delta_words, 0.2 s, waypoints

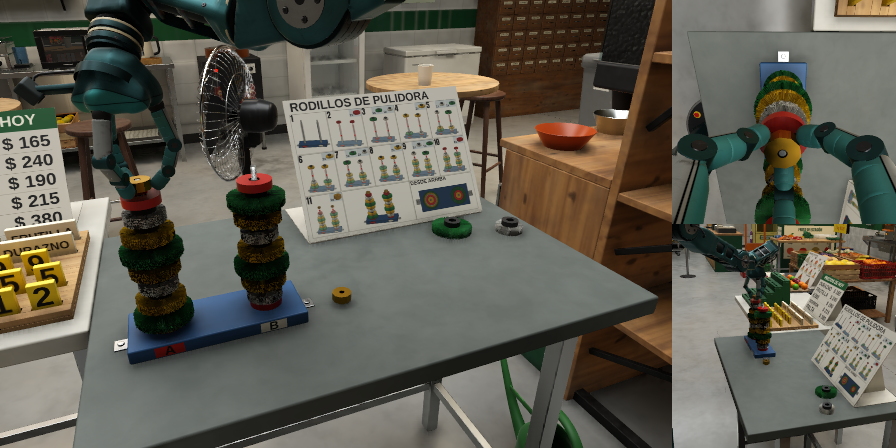R -261 205 579, 0 100 0, 16 0 99, 29, tips 0 -23 153, 19 11 153, -21 12 153. Base. Camera 452, -1 42 91, 100 2 0

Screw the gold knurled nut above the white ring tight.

R right 1 cw 22 close 19t500516493i482489489m520488488 B500500500
